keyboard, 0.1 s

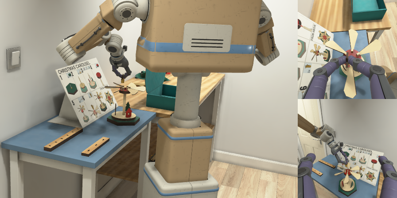R 174 215 2006, -98 7 -18, -18 2 98, 126, tips 0 -74 146, 0 74 147. L -98 429 1947, 16 75 64, 94 7 -32, 0, tips 0 7 145, 0 -7 146. Base. Camera 1467, 2 27 96, 100 -7 0

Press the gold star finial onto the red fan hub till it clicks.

L> d4 f5 w4
